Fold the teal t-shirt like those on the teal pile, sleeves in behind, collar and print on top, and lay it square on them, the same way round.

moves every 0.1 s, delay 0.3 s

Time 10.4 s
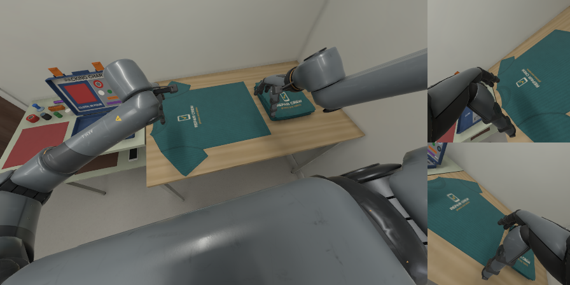C560 R549597349500600500474500597096t517487622i529606624m506607625r482607621e592490268 L450600343500600499527500404096t517513622i529394623m506393625r482393621e391581264 E484560

hold
B500500498
B500500493
B500500485
B500500477
B500500470
R502500500 L502500500 B500500465
B500500459
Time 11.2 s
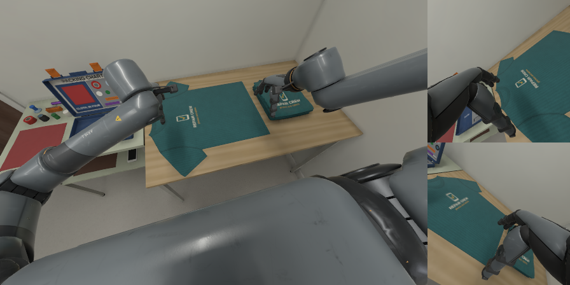C560 R549597349500600500474500597096t517487622i529606624m506607625r482607621e592490268 L450600343500600499527500404096t517513622i529394623m506393625r482393621e391581264 E484560

B500500453
R500500499 B500500447
B500500441
L501499500 B500500437
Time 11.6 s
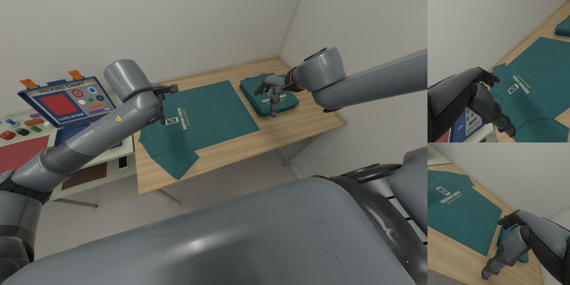C560 R549597349500600500474500597096t517487622i529606624m506607625r482607621e592490268 L451600343500600499527499404096t517513622i529394623m506393625r482393621e391581264 E484560

R501500500 B500500432
L501500500 B500500428
B500500424
B500500421
